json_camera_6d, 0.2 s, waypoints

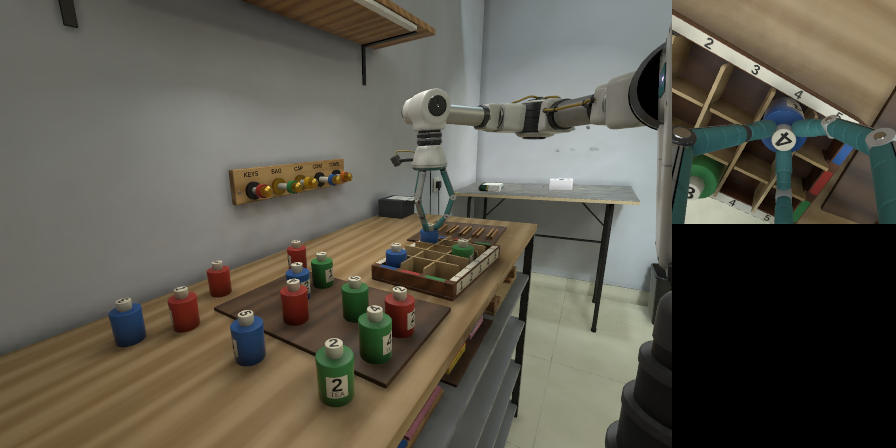R 241 4 859, 6 97 23, 66 -21 72, 17, tips 0 -14 199, 12 8 199, -14 8 199. Base. Camera 303, -5 -97 -23
{"arm": {"position": [0.241, 0.004, 0.859], "rotation": [-0.749, -0.106, 0.654, 0.660, -0.210, 0.722], "gripper": 0.017, "thumb": [0.000, -0.014, 0.199], "index": [0.012, 0.008, 0.199], "middle": [-0.014, 0.008, 0.199]}, "base": [0.000, 0.000, 0.000]}

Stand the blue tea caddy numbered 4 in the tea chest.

{"arm": {"position": [0.241, 0.016, 0.861], "rotation": [-0.750, -0.108, 0.653, 0.659, -0.209, 0.722], "gripper": 0.003, "thumb": [0.000, -0.011, 0.199], "index": [0.009, 0.006, 0.199], "middle": [-0.011, 0.006, 0.198]}, "base": [0.000, 0.000, 0.000]}
